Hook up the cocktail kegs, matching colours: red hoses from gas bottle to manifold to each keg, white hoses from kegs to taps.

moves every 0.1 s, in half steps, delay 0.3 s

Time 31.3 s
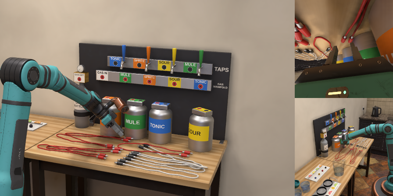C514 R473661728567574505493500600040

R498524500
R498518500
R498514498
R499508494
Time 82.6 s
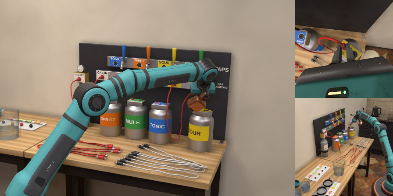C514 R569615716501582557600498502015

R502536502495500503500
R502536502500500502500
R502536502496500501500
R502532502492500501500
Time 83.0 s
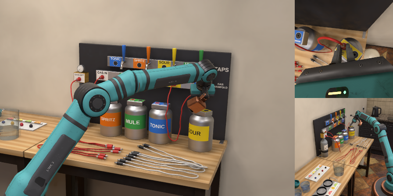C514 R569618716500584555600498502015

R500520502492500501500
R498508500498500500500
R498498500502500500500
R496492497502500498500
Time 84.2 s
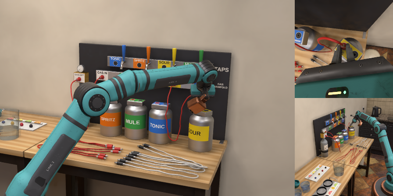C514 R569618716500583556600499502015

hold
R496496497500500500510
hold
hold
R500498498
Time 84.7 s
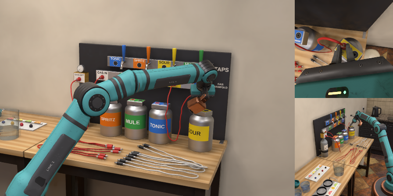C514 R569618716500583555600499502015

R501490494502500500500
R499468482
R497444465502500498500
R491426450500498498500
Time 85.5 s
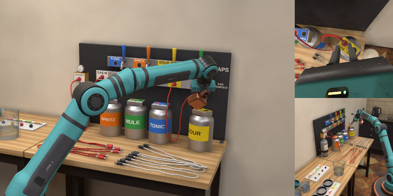C514 R568610711500583556600498502025

R416500482467480479500
R415508488469480479500
R415514490469480479500
R414516492469480479500
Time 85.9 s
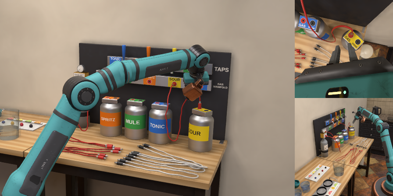C514 R558603704504589545599490511025

R414518496469480479500
R414520496469480479500
R413522498469480479500
R413522498469480479500
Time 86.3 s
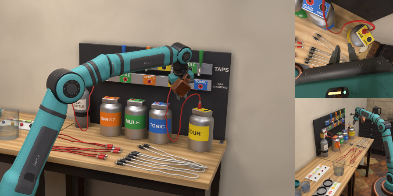C514 R545605703511595530595482525025

R413524500469478479500
R413524500469478479500
R413526500469478479500
R413526500471478480500
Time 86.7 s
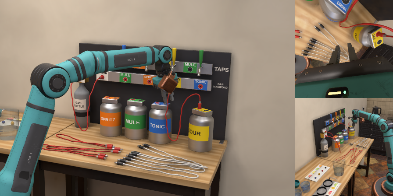C514 R528610703522597510587476542025

R415528500471478480500
R415530502471478480500
R415530502471478480500
R415532502472478480500
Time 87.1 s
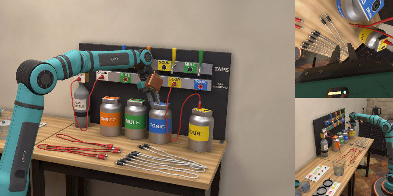C514 R512616703534594495577475559025

R415532502473478478500
R417536503473478478500
R417536505473476478500
R419540505472476480500
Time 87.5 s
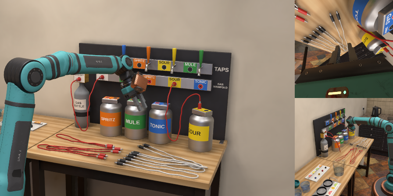C514 R497622704547587484565478573025

R419542505472476480500
R421546505473476478500
R423552505473476478500
R425564504475476478500
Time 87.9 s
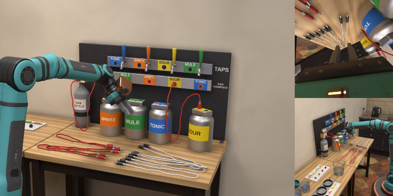C514 R483629705561576478550484585025

R433576505476478481500
R447582503482484485500
R465578501489490490500
R484570500
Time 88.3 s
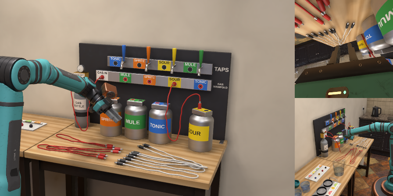C514 R470637706573564476537493593025

R496552497
R500530498
hold
hold
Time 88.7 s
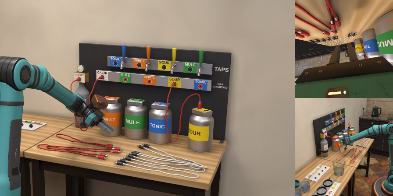C514 R461653707581554477527500596025

hold
R485510504500500502500
R474522511
R464532515501500504500
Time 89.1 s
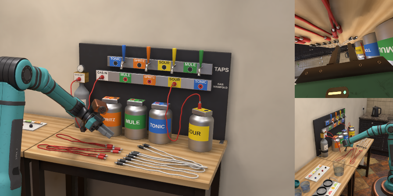C514 R462657707581554477528500596025

R466534515
R477532509
R487530504
R496522499
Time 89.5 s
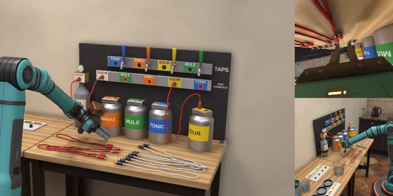C514 R458661709580555477528500596025

R500514500
R501506504
R502502512
R503498519
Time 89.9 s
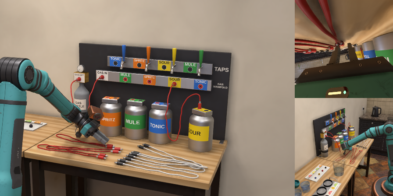C514 R455667710580556477528500596025

R505498521
R506500517
R503502510
R501504504
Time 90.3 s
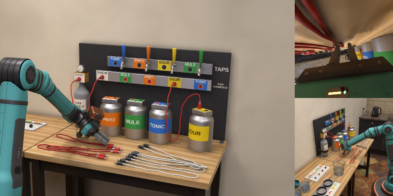C514 R456668713579556477528500596025

R498506498500498500500
R499506494
R497504492
hold
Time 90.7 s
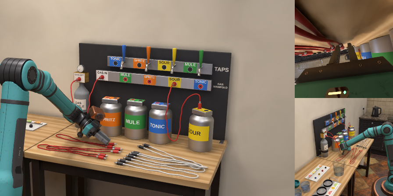C514 R456668715579556477528500596025

hold
R501498496
hold
hold
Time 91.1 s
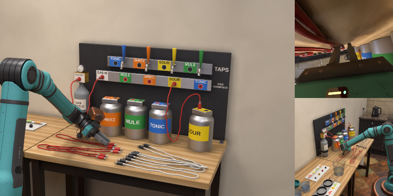C514 R456669714580556478527500596025

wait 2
R503498492500496500500
R508498485500492500500
R517498482500492500500
R520498487
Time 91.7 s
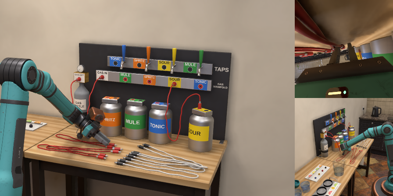C514 R456669714580556478527500596025

R521498493
R517498494
hold
hold
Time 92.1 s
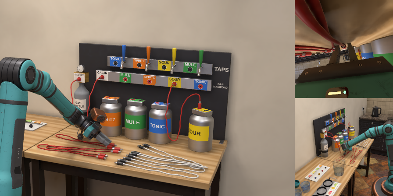C514 R459669712580556481523500597025

hold
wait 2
R500498498
hold
hold
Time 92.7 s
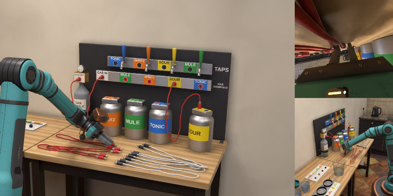C514 R461669711580556481523500597025

hold
R498498498500500500476
hold
hold
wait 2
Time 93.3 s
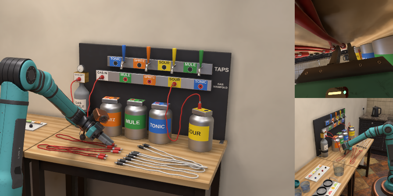C514 R461670711580556481523500597015

hold
R498472498
R496444499500498500500
R490412501498490498500
R479396505492482497500
R470388510487472494500
R464384513485466494500
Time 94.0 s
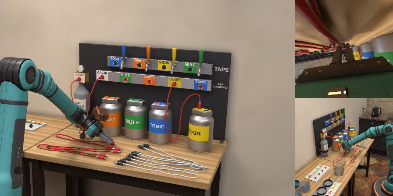C514 R461666711580556481523501597014

R460388515483462494500
R458394514483460492500
R461404517481460491500
R461408519481460491500
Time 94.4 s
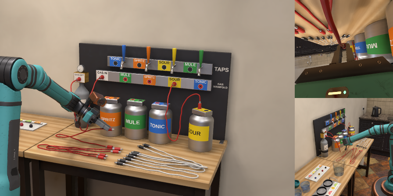C514 R457647713584553489508507599014

R465412519481460491500
R467414520483460490500
R471420522483460490500
R474426527483462490500
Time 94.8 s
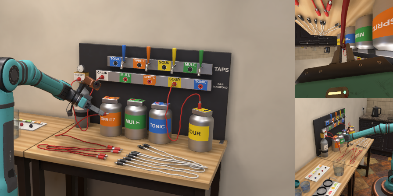C514 R449629716587549504484519597014

R480432529481462489500
R485436532481462489500
R497442536482462487500
R506450541482462487500
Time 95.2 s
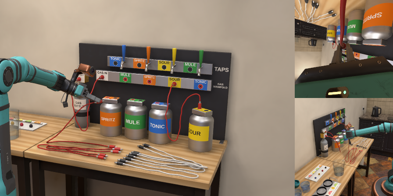C514 R444616720587546518465530589015

R519460549482462487500
R529468554480462487500
R540476560480462485500
R546480563480464483500
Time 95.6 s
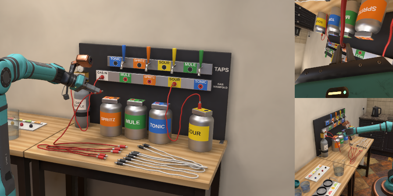C514 R443604727584542535447545572015

R555486570482464483500
R560490577482464483500
R566496588482464483500
R567498596484468482500
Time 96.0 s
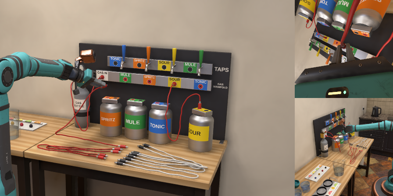C514 R449600738577541548437559551015

R561500597488474484500
R550498592493482489500
R536498576
R524496560
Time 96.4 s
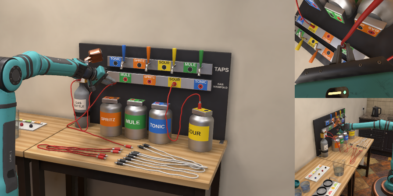C514 R461599754570540559435570529015

R511496536
R504496515
hold
hold
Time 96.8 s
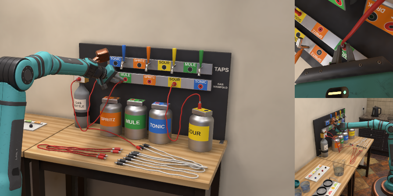C514 R468599767567539564436574522015

hold
hold
hold
hold
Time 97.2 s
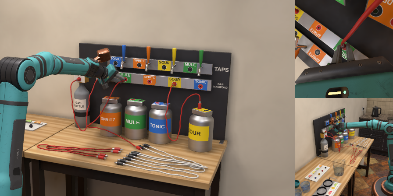C514 R470599771567538564437574522015

hold
hold
hold
R499496504498498500500
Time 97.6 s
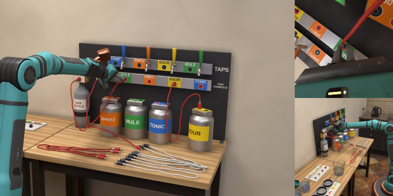C514 R470599771567538564437574522015

R503496510498496500500
R504496517
R506496517
R504496517
R506496517502498498500
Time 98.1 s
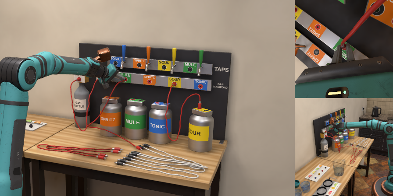C514 R470599772566539564436574521015

R507500523504496499500
R510502530506492499500
R508502527506492499500
R508502527
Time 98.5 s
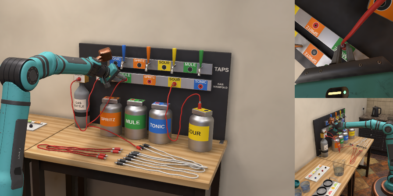C514 R471599775566539565436574520015

R505502521502498498500
R505502521498500500500
R505502521500498500500
R505502519504494499500
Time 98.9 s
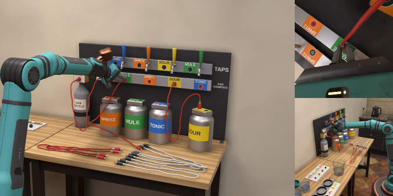C514 R472599777565538566436574521015

R502502512504494499500
R499498506500496500500
R498498500498500502500
R497496495
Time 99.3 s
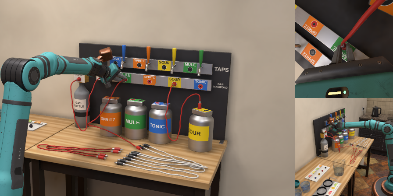C514 R472599777566538565437574521015

R497496495
hold
hold
R497496495500500500516
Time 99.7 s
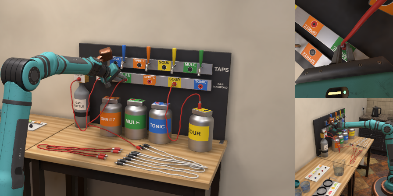C514 R472599777566539564436574521015

hold
hold
hold
R489492490
R471482474
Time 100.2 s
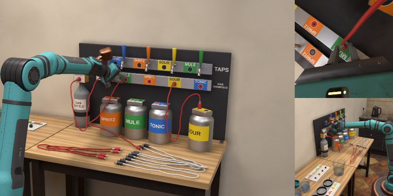C514 R472599776566539564436574521031

R454472451500502500500
R443466431501506504500
R450472424505514509500
R468488425508524515500
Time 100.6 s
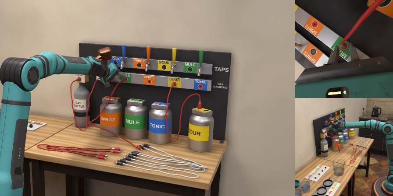C514 R470598775566539564436574521031

R489504432512532518500
R502512440511538520500
R510514443513540520500
R516518446514540518500
